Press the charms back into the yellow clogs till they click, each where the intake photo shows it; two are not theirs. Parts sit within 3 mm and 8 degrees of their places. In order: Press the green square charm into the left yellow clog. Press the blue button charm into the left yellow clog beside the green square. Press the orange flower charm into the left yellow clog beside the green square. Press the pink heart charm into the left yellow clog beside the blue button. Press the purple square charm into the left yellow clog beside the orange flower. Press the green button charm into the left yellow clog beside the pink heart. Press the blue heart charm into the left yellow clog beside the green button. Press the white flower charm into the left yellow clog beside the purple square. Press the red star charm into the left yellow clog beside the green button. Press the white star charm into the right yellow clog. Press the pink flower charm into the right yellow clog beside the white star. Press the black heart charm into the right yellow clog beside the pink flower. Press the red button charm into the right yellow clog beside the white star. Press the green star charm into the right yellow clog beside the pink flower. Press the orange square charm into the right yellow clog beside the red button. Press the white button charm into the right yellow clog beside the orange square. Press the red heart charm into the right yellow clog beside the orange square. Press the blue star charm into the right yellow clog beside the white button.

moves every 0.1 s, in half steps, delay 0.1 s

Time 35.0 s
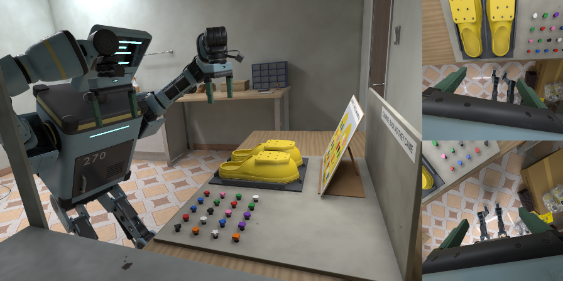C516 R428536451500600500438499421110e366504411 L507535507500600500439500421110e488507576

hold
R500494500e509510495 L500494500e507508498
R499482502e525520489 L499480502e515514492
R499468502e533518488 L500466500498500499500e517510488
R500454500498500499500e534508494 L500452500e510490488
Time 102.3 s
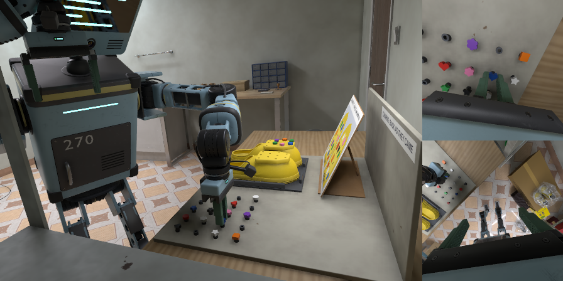C516 R422511404500600500422500437110e358491378 L499602414500600500462500407018e508532489

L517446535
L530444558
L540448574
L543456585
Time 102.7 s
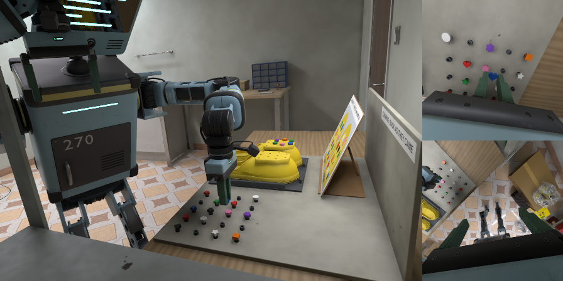C516 R422511404500600500422500437110e358491378 L505590426500600500462500407019e514525502

L544460588
L545466590e518476591
L546468588
L547472591
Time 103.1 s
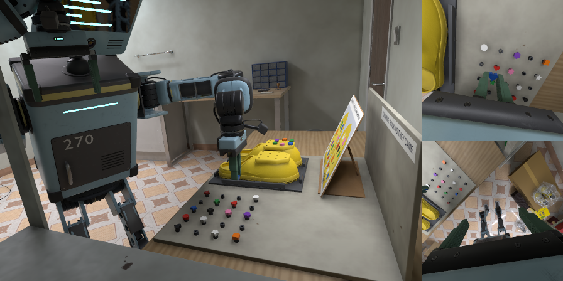C516 R422511404500600500422500437110e358490378 L514582445500600499462500407018e518521522

L547478594
L548478592
L545478592
L545478592501502498500
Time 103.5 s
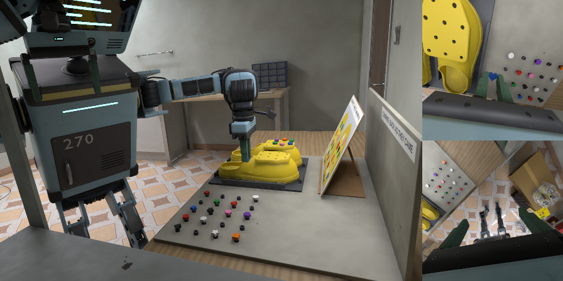C516 R422511404500600500422500437110e358490378 L524577465500600500462499407018e518521542

L547482594
L548484592
L550486593
L547488594
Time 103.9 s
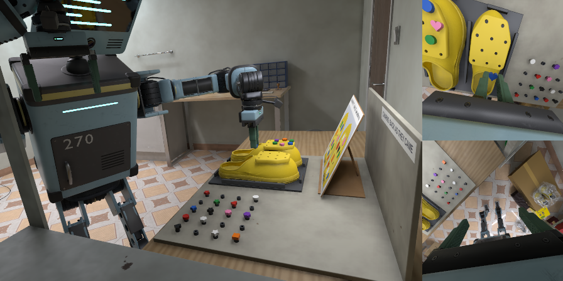C516 R422511404500600500422500437110e358490378 L533574482500600500461500408018e515522555

L547490594
L547492594
L547496594
L543502583
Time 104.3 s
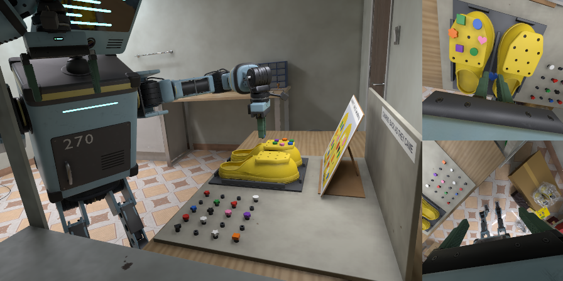C516 R422511404500600500422500437110e358490378 L544572505500600500461499408018e507523573

L536508569
L524514546
L512516526
L505510509
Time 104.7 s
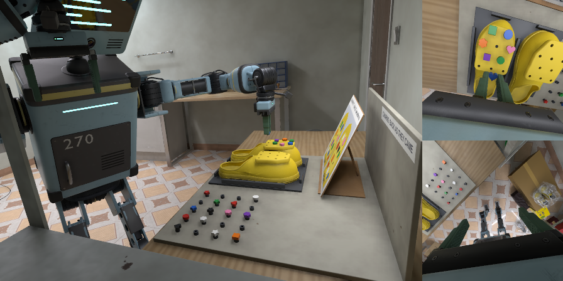C516 R422511404500600500422500437110e358490378 L549574516500600500461499408018e504524577

hold
hold
hold
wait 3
L500512497
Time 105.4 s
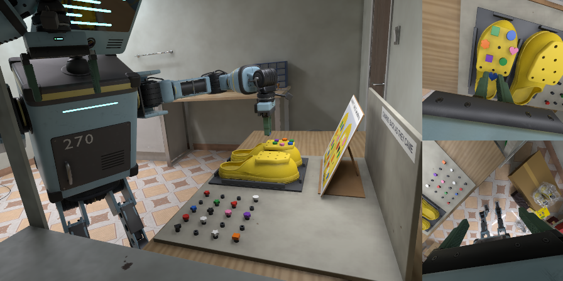C516 R422511404500600500422500437110e358490378 L550575517500600500461500408018e504524578

L500524497
L500528497
L500524500
L500518500
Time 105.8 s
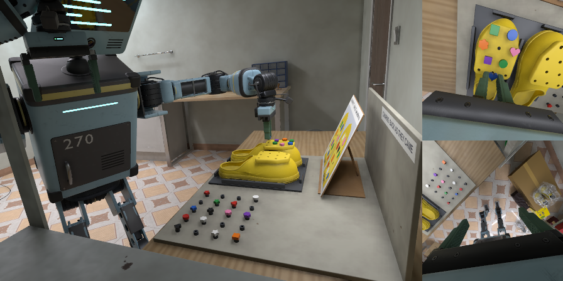C516 R422511404500600500422500437110e358490378 L550579516500600500462500408018e504525578

L500512500
L500510500
L500508500
hold
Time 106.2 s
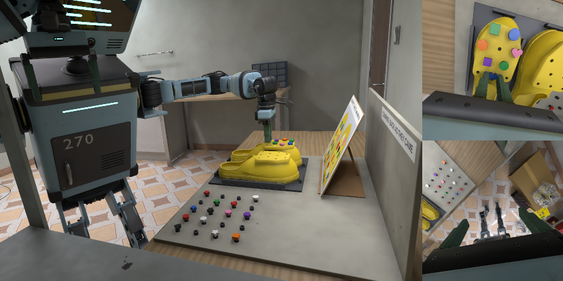C516 R422511404500600500422500437110e358490378 L550582516500600500462500408018e504525578

L500502500
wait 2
L500510500
L500520500
L500526500
L500532500
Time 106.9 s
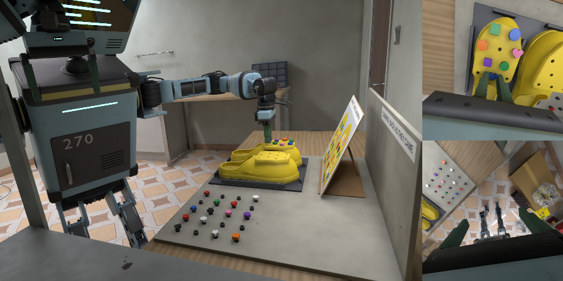C516 R422511404500600500422500437110e358490378 L550582516501600499462500408018e504525578

hold
L499532502
hold
hold
L500514500
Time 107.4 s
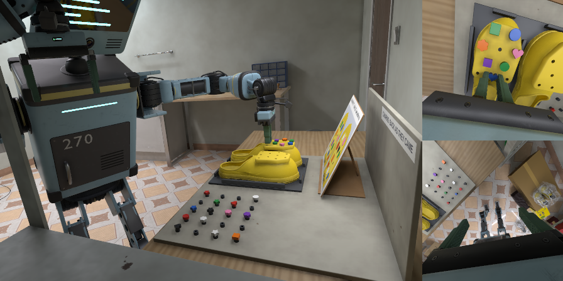C516 R422511404500600500422500437110e358490378 L550583516501600499462500408018e504525578

L500500500
L498496499
L498494499502500501510
L497496500500500500504
